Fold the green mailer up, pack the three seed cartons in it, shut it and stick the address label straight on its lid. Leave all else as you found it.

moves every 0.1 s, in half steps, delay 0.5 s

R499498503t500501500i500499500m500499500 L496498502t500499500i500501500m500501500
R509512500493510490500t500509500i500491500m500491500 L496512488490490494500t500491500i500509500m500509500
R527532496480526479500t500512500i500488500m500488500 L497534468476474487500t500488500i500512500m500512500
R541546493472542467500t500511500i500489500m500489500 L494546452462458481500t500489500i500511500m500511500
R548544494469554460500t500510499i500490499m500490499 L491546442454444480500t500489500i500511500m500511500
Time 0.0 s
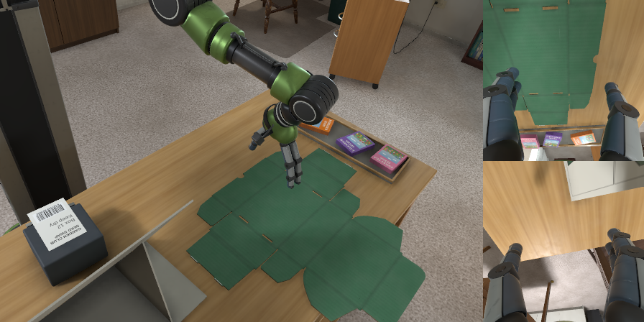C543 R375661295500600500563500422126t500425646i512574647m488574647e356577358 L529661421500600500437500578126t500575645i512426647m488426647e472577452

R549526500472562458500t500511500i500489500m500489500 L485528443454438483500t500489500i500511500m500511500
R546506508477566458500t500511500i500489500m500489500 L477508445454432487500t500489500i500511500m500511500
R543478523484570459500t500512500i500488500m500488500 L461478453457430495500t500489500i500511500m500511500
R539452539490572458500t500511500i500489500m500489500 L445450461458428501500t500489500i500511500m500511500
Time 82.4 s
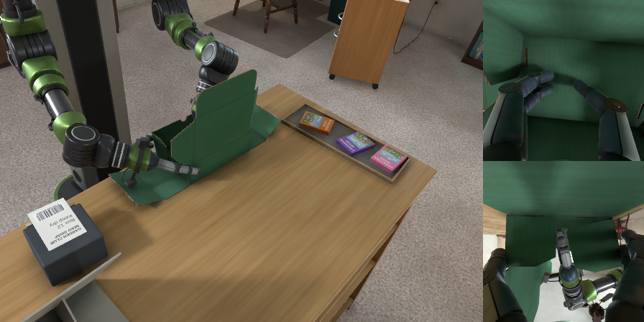C543 R468676438562547563426509566126t500407634i512587638m488588638e373633484 L493682460522597487428507431030t500524646i512477646m488477646e453631555

Rt500504502i500498501m500496502 L499472501
Rm500495503 L501444504500496497500
Rt500503502i500499501 L510402513495480494500t500499499
Rt500503502i500498501m500495503 L518370525487462493500t500492498
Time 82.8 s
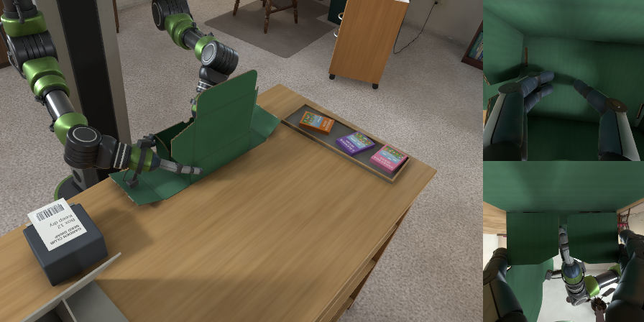C543 R469674437562544564426506567126t500409635i512586639m488585640e374632483 L493682460522597487428507431030t500524646i512477646m488477646e453631555

Rt500503502i500498501 L526350539483446494500t500491498
Rt500505503i500496502m500494503 L538354552483436502500
Rt500505503i500496502m500494503 L557384570491432517500
Rt500506503i500496502m500494503 L577432581502432531500t500498500
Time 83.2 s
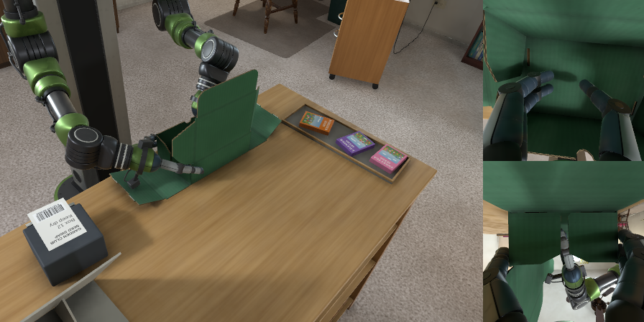C543 R470674437562544565426506567126t500411636i512584640m488583641e374633483 L493677460523597487428508431040t500534648i512477646m488477646e453631555

Rt500506503i500494503m500493503 L597492588513442546500
Rt500506503i500493503m500493503 L608540591518452557500
Rt500506503i500492503 L615572595519464567500
Rt500506503i500492503m500493503 L615584598512470574500
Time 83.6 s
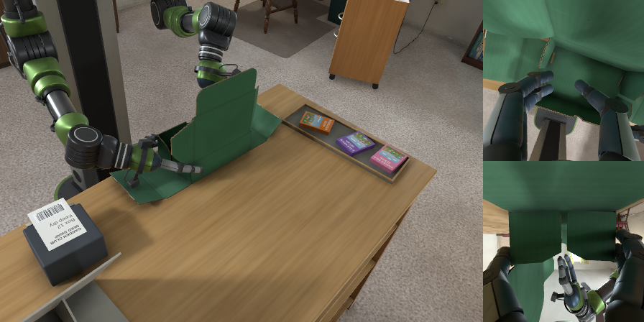C543 R469674438562544565426506567126t500413638i512582641m488580643e374632483 L498656465528595487449503414031t500525646i512477646m488477646e451632558

Ri500491504 L615582601501472576500
Rt500507504i500491504m500493503 L615574595488468572500
Ri500490504 L617556577477456557500
Rt500508504i500489504 L612542554479444542500
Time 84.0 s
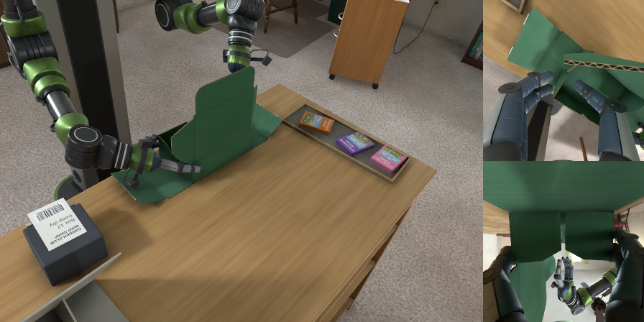C543 R469674437562544565426506567126t500416639i512579643m488578644e374632483 L511654478507600498477499403030t500524646i512477646m488477646e456631556

Rt500509504i500488504m500493503 L594538532496438531500
L567542527519444532500
Rt500510505i500485506m500491504 L533550543537460542500
Rt500507504i500489505m500494503 L507550557541478546500
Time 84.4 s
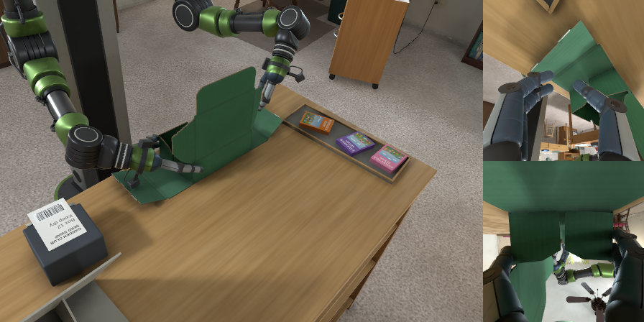C543 R470674437562544565426506567126t500416639i512577644m488577644e374632483 L528667493468595496494494400030t500524646i512477646m488477646e470628554

Rt500505503i500494503m500497502 L496536551530490538500
Rt500506503i500491503m500495502 L495520532518496522500
Rt500505503i500493503m500496502 L497506514
Rt500504503i500496502m500498501
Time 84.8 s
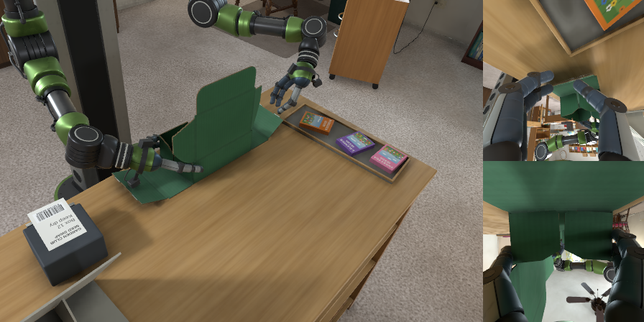C543 R470674438562544565426506567126t500416640i512577644m488576645e374632483 L542674499451586484528498404030t500524646i512477646m488477646e484623555

Rt500503502i500498501
Rt500503501i500499500
Rt500502501i500500499m500499500 L497500500502500496500t500506500i500494500m500494500
L493508498503502480500t500509500i500491500m500491500
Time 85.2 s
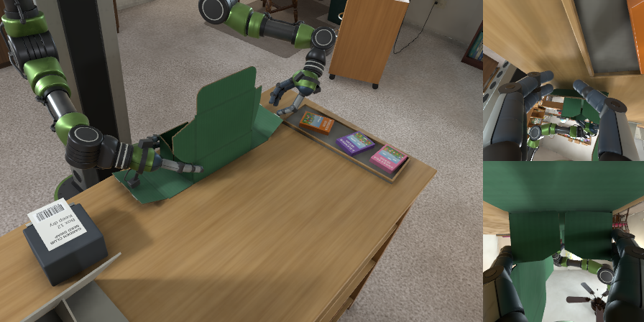C543 R470674438562544565426506567126t500416640i512577645m488577645e374632483 L542679505438578492531515406030t500524646i512477646m488477646e490620554

Ri500501500 L489514497507504463500
Rm500498501 L483518494507506449500
L485514492507506452500
L486510494504504472500
L490506493500500500500
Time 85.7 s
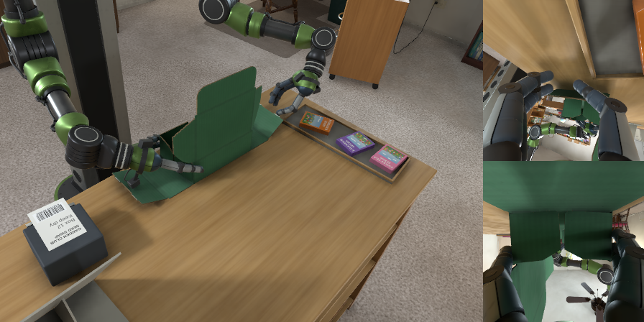C543 R470674438562544565426506567126t500415639i512578644m488578645e374632483 L542679506438578493531516406031t500525646i512476646m488476646e490620554

L495504494496496525500t500501500
L496504493493494545500
L496506493493492554500t500502500
Rt500501501 L492504491493492556500t500503500
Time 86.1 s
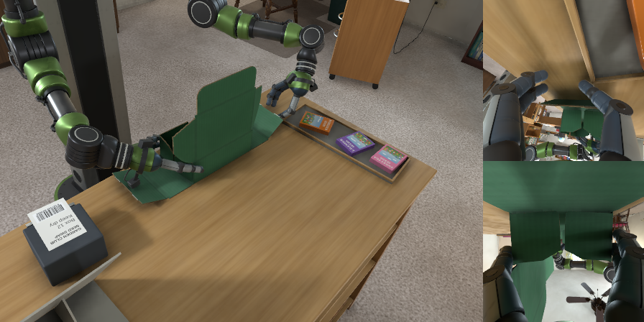C543 R470674438562544565426506567126t500415640i512579644m488578645e374632483 L540682505458591497532512406047t500532646i512468646m488468646e478626556

L483502485498492554500
L475500477503492547500t500505501
L463498466505494537500
L456496459502496526500t500505501
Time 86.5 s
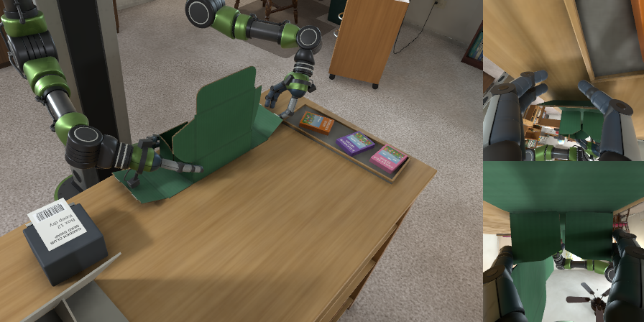C543 R470674438562544565426506567126t500415640i512579644m488578644e374632483 L540682504451587495532513406046t500531645i512468646m488468646e481624555

L452494460495498513500
Ri500500499 L456488465491500503500t500504501
L465474475492500497500
L475456482493502493500
